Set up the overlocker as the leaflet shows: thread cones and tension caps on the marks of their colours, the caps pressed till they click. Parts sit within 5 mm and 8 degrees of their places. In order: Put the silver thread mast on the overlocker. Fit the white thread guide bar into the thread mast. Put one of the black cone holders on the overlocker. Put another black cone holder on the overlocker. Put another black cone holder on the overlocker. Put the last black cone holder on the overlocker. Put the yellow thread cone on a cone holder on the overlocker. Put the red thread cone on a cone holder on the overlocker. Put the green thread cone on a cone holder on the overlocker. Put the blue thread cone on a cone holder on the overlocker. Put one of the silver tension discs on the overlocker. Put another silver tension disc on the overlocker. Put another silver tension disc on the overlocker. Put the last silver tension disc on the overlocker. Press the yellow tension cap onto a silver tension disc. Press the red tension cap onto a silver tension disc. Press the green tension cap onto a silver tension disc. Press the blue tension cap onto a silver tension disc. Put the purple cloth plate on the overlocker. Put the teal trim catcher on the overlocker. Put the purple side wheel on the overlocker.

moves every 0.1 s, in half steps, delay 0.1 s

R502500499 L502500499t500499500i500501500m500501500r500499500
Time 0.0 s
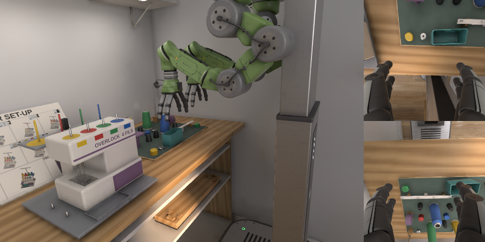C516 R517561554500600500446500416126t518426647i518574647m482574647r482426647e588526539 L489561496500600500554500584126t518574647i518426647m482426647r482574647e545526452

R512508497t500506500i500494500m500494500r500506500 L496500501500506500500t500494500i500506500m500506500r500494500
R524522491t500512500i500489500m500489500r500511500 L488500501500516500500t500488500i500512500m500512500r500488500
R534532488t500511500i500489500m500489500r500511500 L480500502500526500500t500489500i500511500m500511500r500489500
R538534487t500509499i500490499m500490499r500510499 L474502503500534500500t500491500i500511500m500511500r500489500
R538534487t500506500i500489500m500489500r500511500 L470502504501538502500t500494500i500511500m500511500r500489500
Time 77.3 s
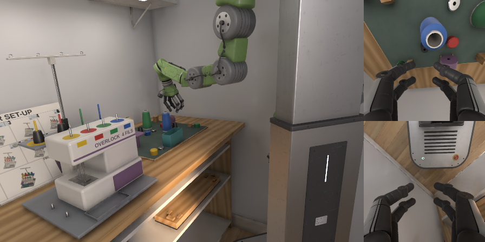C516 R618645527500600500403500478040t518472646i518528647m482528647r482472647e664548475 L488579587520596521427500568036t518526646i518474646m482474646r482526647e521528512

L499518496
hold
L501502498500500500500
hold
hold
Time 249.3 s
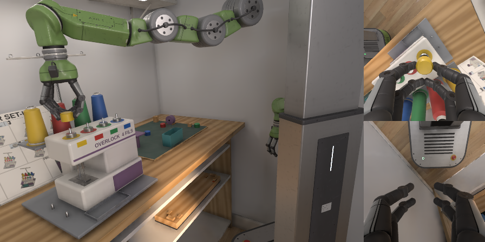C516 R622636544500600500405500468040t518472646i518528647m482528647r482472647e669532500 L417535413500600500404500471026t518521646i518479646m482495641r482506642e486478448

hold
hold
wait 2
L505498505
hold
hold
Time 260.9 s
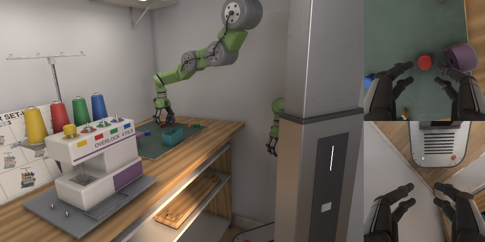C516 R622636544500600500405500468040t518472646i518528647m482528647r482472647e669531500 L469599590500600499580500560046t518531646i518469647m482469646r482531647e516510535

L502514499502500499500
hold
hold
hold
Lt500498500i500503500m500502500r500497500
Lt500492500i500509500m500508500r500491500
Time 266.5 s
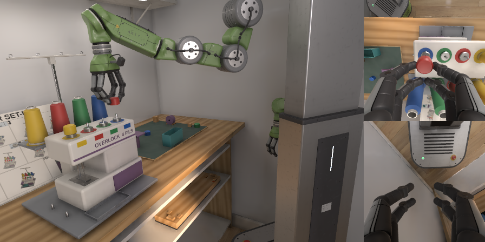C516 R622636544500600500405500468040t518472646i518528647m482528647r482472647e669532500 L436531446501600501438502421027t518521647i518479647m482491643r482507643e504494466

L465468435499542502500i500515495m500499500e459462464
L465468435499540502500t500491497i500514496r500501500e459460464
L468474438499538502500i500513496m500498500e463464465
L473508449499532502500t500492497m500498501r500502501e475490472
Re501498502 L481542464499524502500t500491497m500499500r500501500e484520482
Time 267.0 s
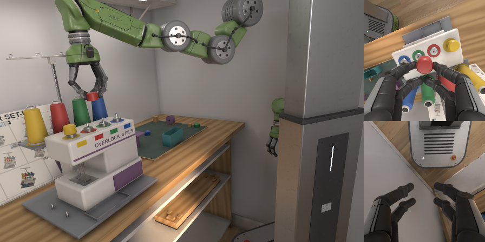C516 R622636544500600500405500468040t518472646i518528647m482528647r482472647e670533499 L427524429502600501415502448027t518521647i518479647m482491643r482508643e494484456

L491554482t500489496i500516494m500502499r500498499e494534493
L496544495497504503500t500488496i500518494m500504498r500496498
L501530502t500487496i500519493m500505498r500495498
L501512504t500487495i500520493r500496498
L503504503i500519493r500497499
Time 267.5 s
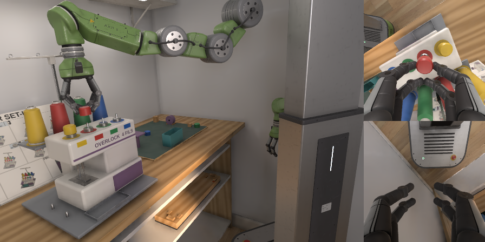C516 R622636544500600500405500468040t518472646i518528647m482528647r482472647e669532499 L425535425501600500411501455026t518521647i518479647m482492642r482506642e493490455

Lt500488496i500518494m500502500
Lr500498500
hold
Lt500489496i500517494m500501499r500499499
Lt500490497i500516495m500500499r500500499
L503498503i500515495m500499500r500501500
hold
L503498503t500489496i500517494m500501500r500499500
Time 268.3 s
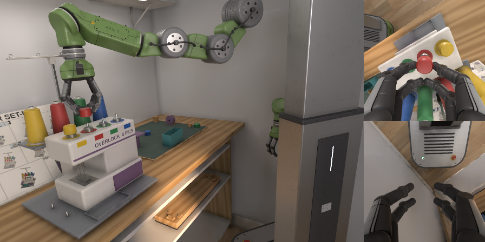C516 R622636544500600500405500468040t518472646i518528647m482528647r482472647e669532499 L425536426501600500411500455027t518521647i518479647m482492643r482507642e494491456

Lm500502499r500498499
hold
Lm500501500
L502504501
L501514502
L501522502
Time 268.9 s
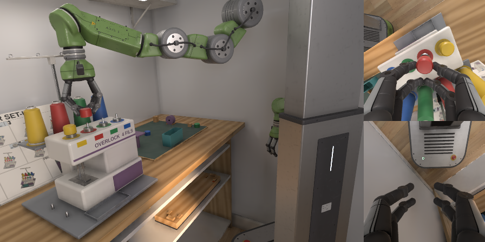C516 R622636544500600500405500468040t518472646i518528647m482528647r482472647e669532499 L425537426501600500411500455027t518521647i518479647m482492643r482506642e494492456

L501522502
L502518501
L502516501
L502514501
L502514501
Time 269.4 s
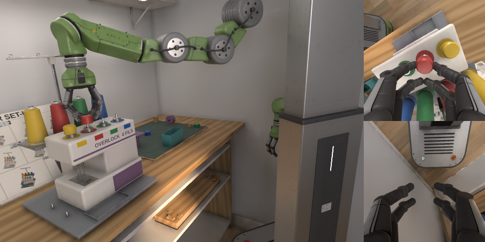C516 R622636544500600500405500468040t518472646i518528647m482528647r482472647e669532499 L425542426501600500411500455027t518521647i518479647m482492643r482506642e494495456

L502514501
L502516501
L502516501
L502520501
L502522501t500487496i500519494m500504498r500497499
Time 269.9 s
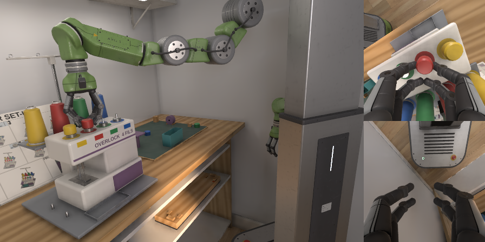C516 R622636544500600500405500468040t518472646i518528647m482528647r482472647e669532499 L425545426500600499411500455026t518521646i518479647m482492643r482506642e494497456

L502520501502500499500t500485495i500521493m500507497r500494498
L502514501t500483494i500524491m500509496r500491496
L502504501
L502496501i500523492m500507497r500493497
L502490501t500484494i500522492m500506497r500494497
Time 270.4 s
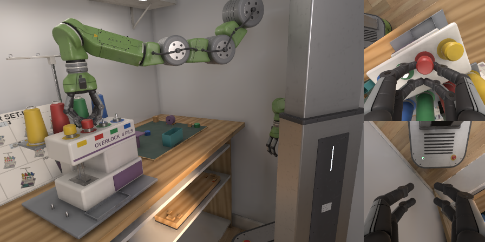C516 R622636544500600500405500468040t518472646i518528647m482528647r482472647e669532500 L425545426500600499411500455026t518521646i518479647m482493642r482505642e494497456

L502488501
Lt500485495i500521493m500505498r500495498
Lt500486495m500504498r500496498
Li500520493r500497499
Lt500487496i500518494m500502499r500498499
Lt500493498i500509497m500501499r500499499
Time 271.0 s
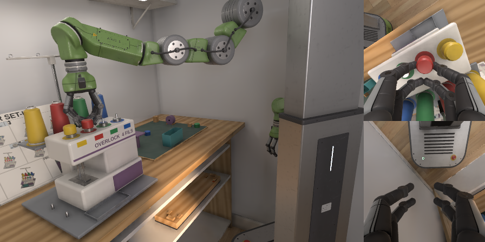C516 R622636544500600500405500468040t518472646i518528647m482528647r482472647e669532499 L425544426500600500411501455027t518521647i518479647m482493642r482506642e494496456

Lt500499500i500501500m500501500r500499500
Lt500501500i500499500m500499500r500501500
Lt500501499i500499499m500499500r500501500
Lt500502499i500499499m500498500r500502500
Lt500502499i500498499m500497500r500503500
L502498501t500508499i500493499m500486502r500516502
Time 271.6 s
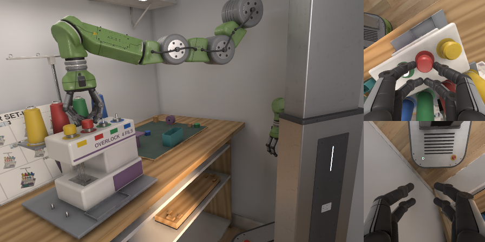C516 R622636544500600500405500468040t518472646i518528647m482528647r482472647e669532499 L425543426500600500411500455032t518524647i518476647m482491643r482507642e494496456

Lt500509500i500492500m500482503r500520503
Lt500506500i500494500m500484503r500518503
Lt500500501m500490502r500511502
Lt500498500m500494501
Lr500503501
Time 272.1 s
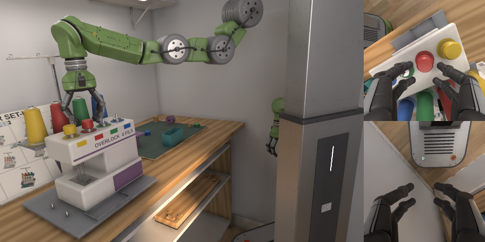C516 R622636544500600500405500468040t518472646i518528647m482528647r482472647e669532499 L425543426500600500411500455047t518532647i518469647m482472646r482529646e494496456

hold
hold
L502484501i500501500
L502456501
L504424505
L506400513500502500500
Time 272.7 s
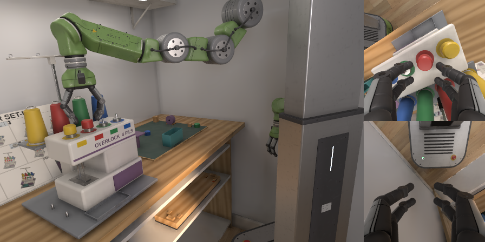C516 R622636544500600500405500468040t518472646i518528647m482528647r482472647e669532499 L424538426500600500411500455046t518531646i518469647m482469646r482531647e494491456

L513400532501508502500
L521414560501514504500
L531448585501520504500
L534486603504524505500
L535518609504526505500
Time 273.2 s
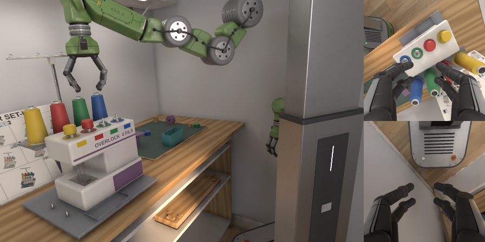C516 R622636544500600500405500468040t518472646i518528647m482528647r482472647e670532499 L429518439496600500406496465046t518531646i518469647m482469646r482531647e501483465

L535532609502526506500
L535538607502526506500
L535540607502524506500
L537540606502524506500
L538538605501526504500
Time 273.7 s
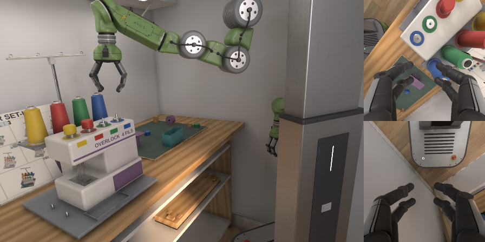C516 R622636544500600500405500468040t518472646i518528647m482528647r482472647e670532500 L437527467489599502402490486046t518531646i518469647m482469646r482531647e515497478

L541538607501526504500
L542540604499526504500
L546540601499526504500
L550540602499524502500
L554538601499524502500
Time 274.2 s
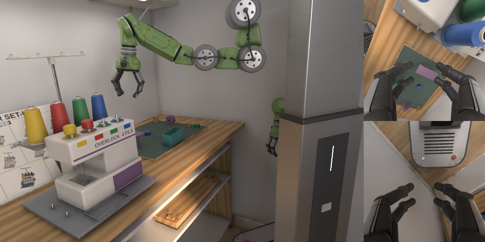C516 R622636544500600500405500468040t518472646i518528647m482528647r482472647e670532500 L447536494485599503402485509046t518531646i518469647m482469646r482531647e528508487

L555538597498524501500
L558536594500524500500
L560536595498524499500
L564536592498524499500
L565536590497524497500
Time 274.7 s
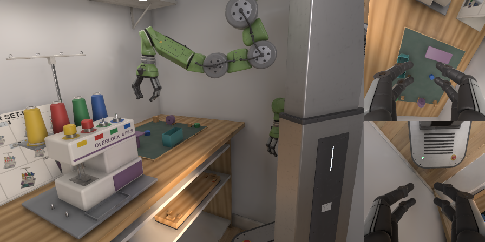C516 R622636544500600500405500468040t518472646i518528647m482528647r482472647e669532500 L460545516484599504405484527046t518531646i518469647m482469646r482531647e537514491

L569536588499524496500
L570536586499522496500
L572534583496522495500
L574532583496522495500
L576532582498522494500
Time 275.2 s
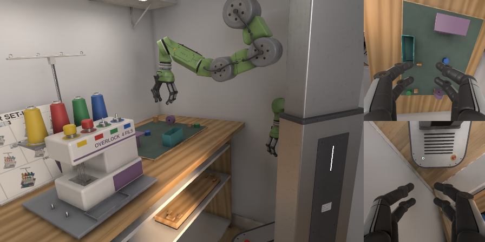C516 R622636544500600500405500468040t518472646i518528647m482528647r482472647e669532500 L478554539488599503413488547046t518531646i518469647m482469646r482531647e544518494

L577534580498522492500
L577532580498522492500
L577532580498522492500
L577534580500522492500
L575532580500522494500
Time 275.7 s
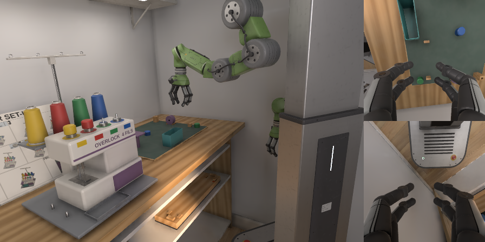C516 R622636544500600500405500468040t518472646i518528647m482528647r482472647e669532500 L498563560493600501423494564046t518531646i518469647m482469646r482531647e547519500

L575532580500522494500
L577532580500522492500
L568546570500520494500
L550566552501514496500
L529574529501508498500
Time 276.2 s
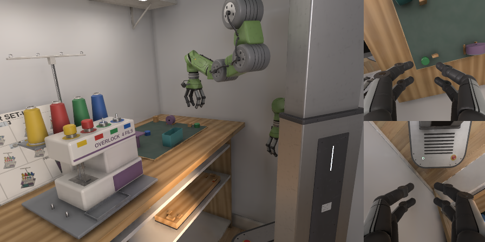C516 R622636544500600500405500468040t518472646i518528647m482528647r482472647e670532500 L518575582499600500438500578046t518531646i518469647m482469646r482531647e548522512

L512564511
L502544499
L497526497502500499500
L497510497
L499502498
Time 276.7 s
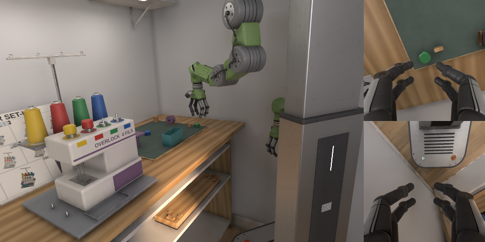C516 R622636544500600500405500468040t518472646i518528647m482528647r482472647e670532500 L521587585500600500439500580046t518531646i518469647m482469646r482531647e548526513

hold
hold
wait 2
L499500496
Le501526496
L499498496
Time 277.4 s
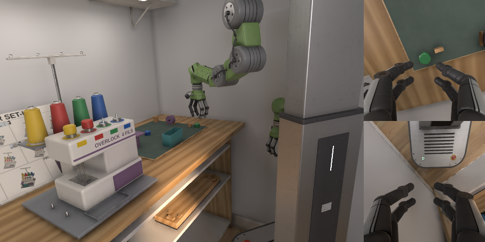C516 R622636544500600500405500468040t518472646i518528647m482528647r482472647e669532500 L521588585500600500439500580046t518531646i518469647m482469646r482531647e548527513

Le501520498
hold
L501502498
L502518499
L503538503
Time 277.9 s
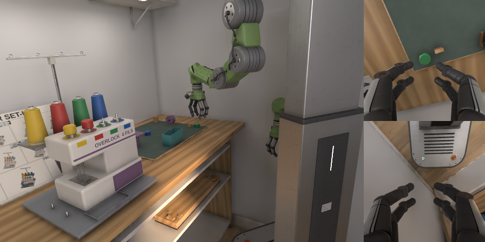C516 R622636544500600500405500468040t518472646i518528647m482528647r482472647e669532500 L521589584500600500439500580046t518531646i518469647m482469646r482531647e548529513

L502550501
L502552499
L501542498
L501530498
L501514498
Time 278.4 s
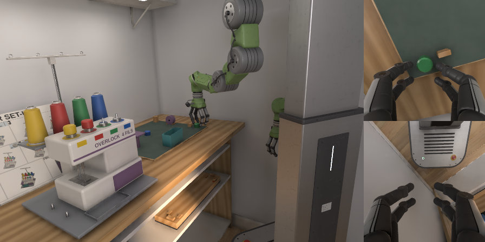C516 R622636544500600500405500468040t518472646i518528647m482528647r482472647e670532500 L521601585500600500439501580046t518531646i518469647m482469646r482531647e548532513

hold
hold
Lt500498500i500503500m500502500r500497500
Lt500492500i500509500m500508500r500491500
Lt500488500i500512500m500512500r500488500
Lt500498500i500505499m500504500r500496499
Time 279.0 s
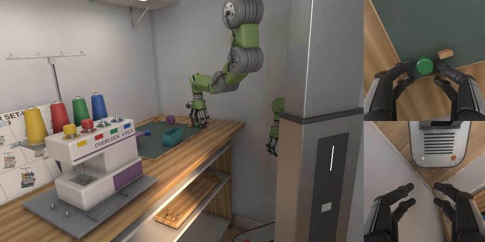C516 R622636544500600500405500468040t518472646i518528647m482528647r482472647e669532500 L521601585500600500439500580035t518526646i518474647m482474646r482526647e548533513

Lt500489496i500518493m500517494r500483494
Lt500478491i500532485m500529487r500471486
L500494500t500471486i500539479m500535480r500464480
L500470500i500537480m500523487r500477487
L499442498t500470486i500540479m500521488r500479488
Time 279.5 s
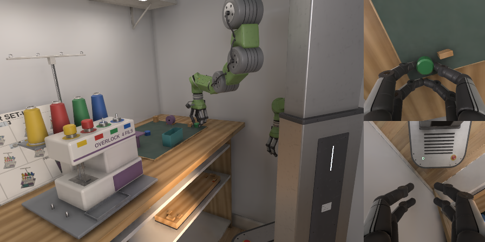C516 R622636544500600500405500468040t518472646i518528647m482528647r482472647e669532500 L521601585500600500439500580027t518522646i518480645m482494640r482505640e548532513

L498414492
L491398482500496500500t500471487r500479488e498476494
L476396465498490501500
L462410448498486501500
L447434430498480499500
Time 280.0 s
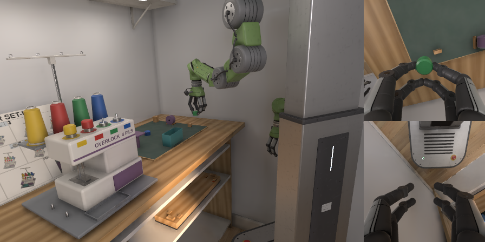C516 R622636544500600500405500468040t518472646i518528647m482528647r482472647e669532500 L518578581499600501436499577026t518520645i518479646m482494640r482504640e548526509

L436458414498476499500
L432480407498474499500t500473488i500540479m500521489
L429494406498474501500m500520489r500480489
L429500404498474501500
L431500403498474501500t500474488i500539480r500481489
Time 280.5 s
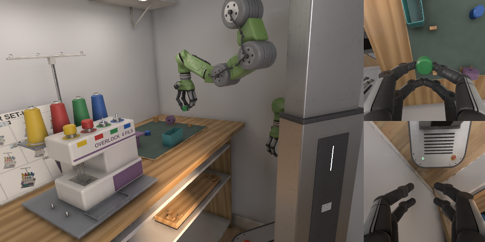C516 R622636544500600500405500468040t518472646i518528647m482528647r482472647e669532500 L501570559500600501421499562026t518521646i518479646m482494641r482504641e547524498

L431498403498474501500t500475489i500537482m500518490r500482490
L431496405498474501500t500476489m500517490r500483490
L433492403498472501500t500476490i500536483m500517491
L435488402498472501500r500484491
L437482402498474501500
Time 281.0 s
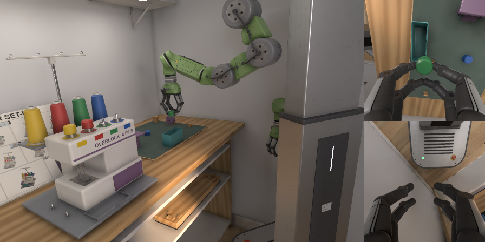C516 R622636544500600500405500468040t518472646i518528647m482528647r482472647e669532500 L483569534500600500409500541026t518521646i518479646m482494641r482504641e545524492

L437478404498474501500t500477490i500535483m500516491
L439474403499472502500i500534484r500485491
L441470402499474502500m500515492r500486492
L445466401498474501500t500477491i500533485
L447462403498474501500
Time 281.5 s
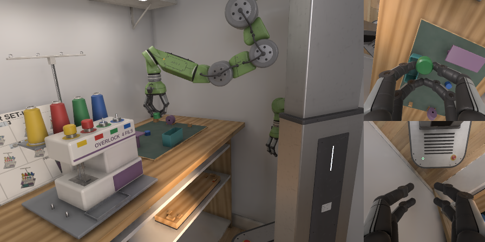C516 R622636544500600500405500468040t518472646i518528647m482528647r482472647e669532500 L467563510500600501402500519026t518521646i518479646m482494641r482504641e537520489

L450456404498474501500
L452452406498474501500
L453448407499476502500t500478491i500532486m500513493r500487493
L457446406499476502500t500479492i500531487r500488494
L459442408498476501500t500480492i500530487m500512494r500489494
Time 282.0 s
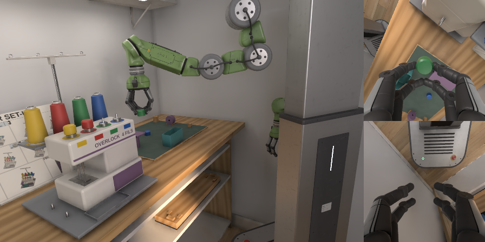C516 R622636544500600500405500468040t518472646i518528647m482528647r482472647e669532500 L454551485500600501400500496026t518521646i518479646m482494641r482505641e526511483

L461440407498476501500m500511494
L459440408499476502500i500529488m500511495r500490495
L461440407499476502500
L461438407498476501500
L462438409498476501500
